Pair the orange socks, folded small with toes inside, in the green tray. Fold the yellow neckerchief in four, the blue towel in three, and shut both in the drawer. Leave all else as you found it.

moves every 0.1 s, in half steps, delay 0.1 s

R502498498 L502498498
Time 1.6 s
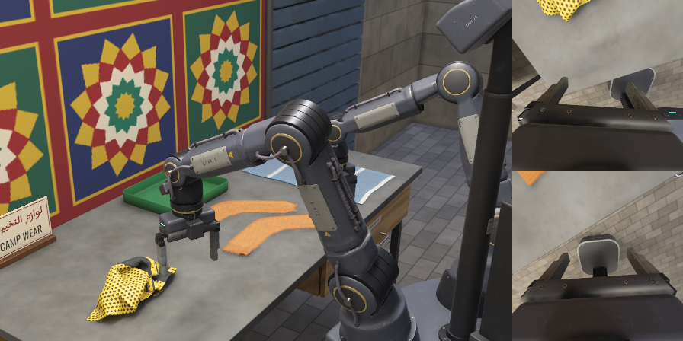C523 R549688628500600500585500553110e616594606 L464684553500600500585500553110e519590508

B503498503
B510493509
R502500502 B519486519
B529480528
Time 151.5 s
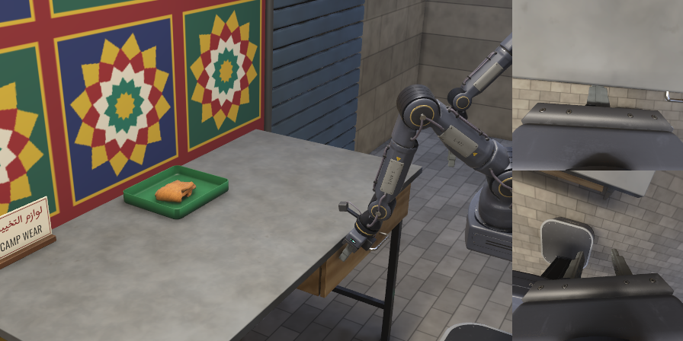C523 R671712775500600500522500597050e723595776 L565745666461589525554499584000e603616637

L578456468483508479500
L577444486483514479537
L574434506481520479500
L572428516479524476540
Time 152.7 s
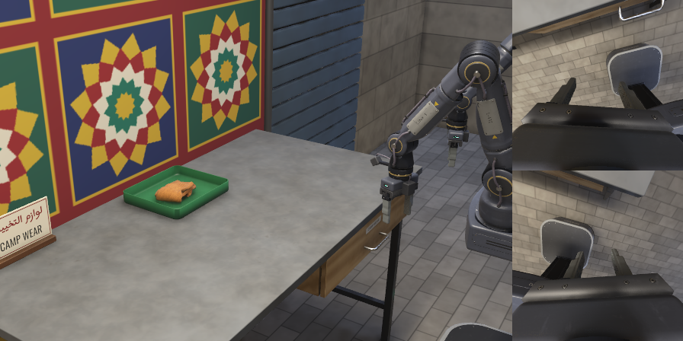C523 R671712775500600500522500597050e723595776 L602712668502600497579500561080e636590638

hold
hold
hold
hold
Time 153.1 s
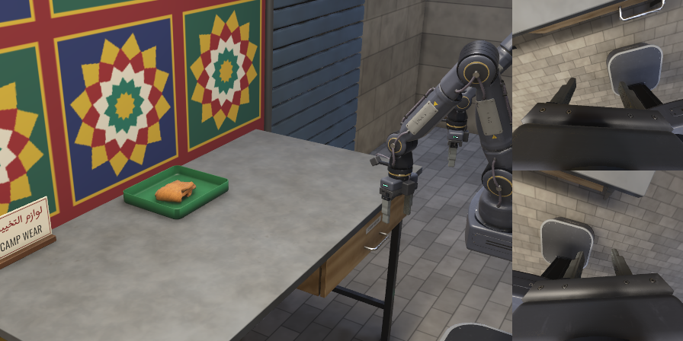C523 R671712775500600500522500597050e723594776 L602712668502600497579500561080e636590638

hold
hold
hold
hold
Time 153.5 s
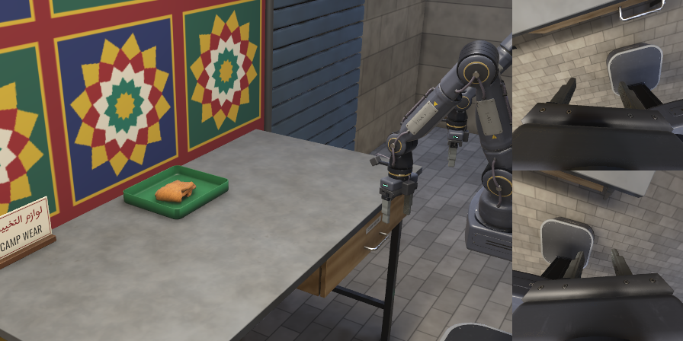C523 R671712775500600500522500597050e723594776 L602712668502600497579500561080e636590638

done
